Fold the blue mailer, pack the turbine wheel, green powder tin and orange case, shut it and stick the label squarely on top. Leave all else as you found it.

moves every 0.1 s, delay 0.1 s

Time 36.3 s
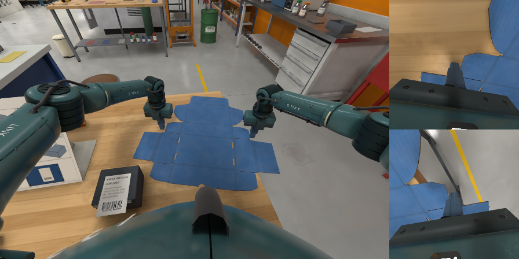C547 R558637362499600500599501488000e588561296 L460636375500600500599500489000e424556312 E504547

R494499501 L509500499
R494495501 L508496499
R493490501 L508491499
R490484501 L510484499
R487480501 L513479498
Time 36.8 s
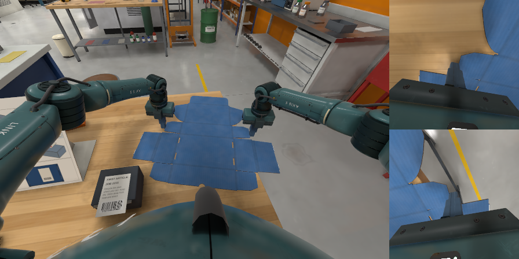C547 R557634363501600500599499488000e587560297 L461633375499600500599501489000e425555313 E504547

R484479502 L516478497
R484482502 L517481497
R495493500 L506493499
R508506499500500504500 L492507500499501496500
R515516498501500506500 L485515501499500494500
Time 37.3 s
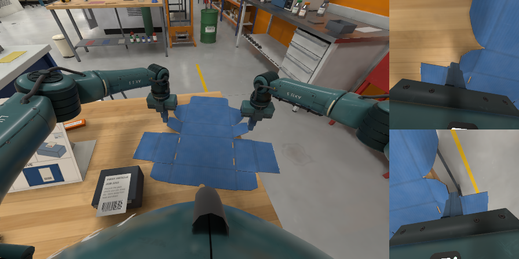C547 R555627363499600500599501488000e588557297 L463626374501600500599499489000e423551313 E504547

R515518498501500508500 L485517501499500492500
R508519498501500510500 L492519501499500490500
R502520499501500511500 L497519501499500489500
R500513500501500507500 L500512500500500493500
hold
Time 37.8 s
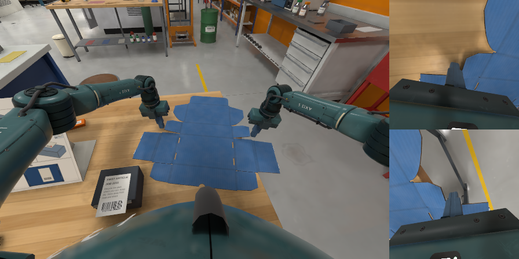C547 R559636362483599502598517488000e592563293 L459635374517599498598483489000e418558310 E504547

hold
L500500500
L501501500
R494500501500500502500 L506501499499500498500
R487498503500500504500 L510500498499499496500
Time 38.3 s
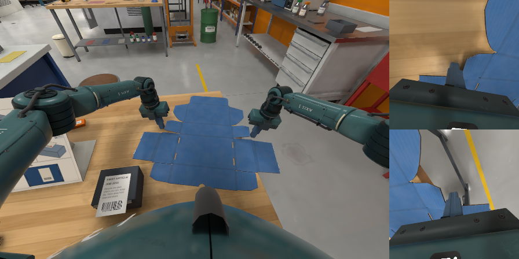C547 R558636363481598502598519488000e592563293 L460635374518598498598482489000e419559311 E504547

R485491503501499505500 L513492498499499495500
R485483502501500504500 L515483498500500496500
R480480502500500503500 L521480498500501497500
R476482503 L525483497
R473488503500500500500 L529488497
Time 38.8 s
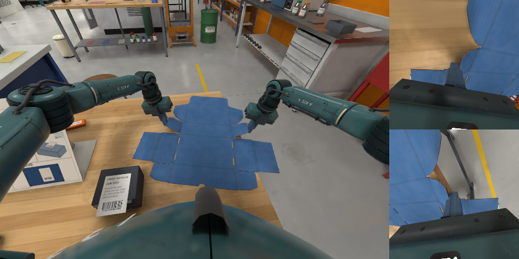C547 R549628364476597503596524489000e591561295 L468627374524597498597476489000e419556312 E504547

R475491503500500497500 L526490498500500502500e515490505
R474492503500500494500 L525491497501500506500
R475495503499500491500 L525496497501500510500
R475502503499500489500 L525503498501500511500
R476509503499500489500 L525509498501500511500
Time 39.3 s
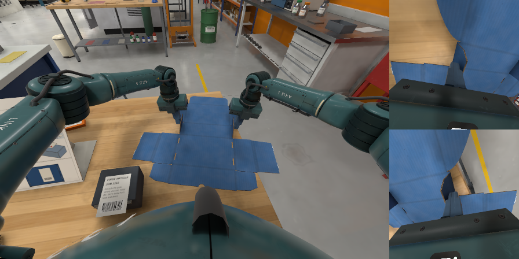C547 R537625365487599501598514489000e583558299 L481625372513599498599487489000e428552314 E504547

R479516502499500491500 L521515498501500509500
R483519502499500493500 L517520499501500507500
R490519501500500496500 L510519499501500504500
R494515500 L505515499
R498508500 L502508500
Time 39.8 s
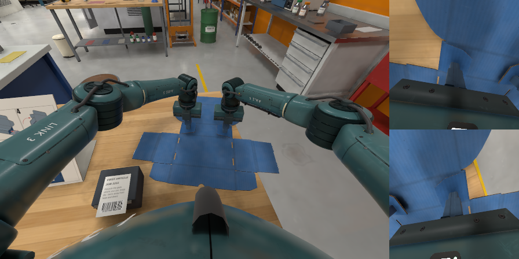C547 R528634366500600500599500489000e565561304 L490634371500600500599500489000e446557313 E504547

L501503500
hold
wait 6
R500502500 L500501500
R505491500 L495490501
R512479499 L488478501
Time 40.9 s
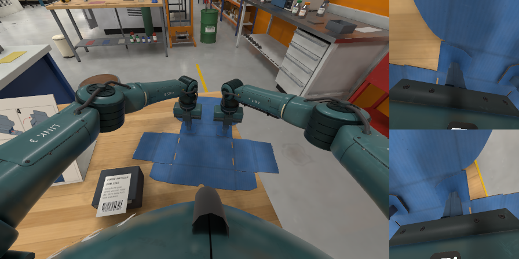C547 R528633366500600500599500489000e567560303 L489632371500600500599500489000e445556313 E504547

R521474498 L480474502
R526480496 L475480502
R530489495 L471489502
R531496491 L469496499
R527497477 L469498485
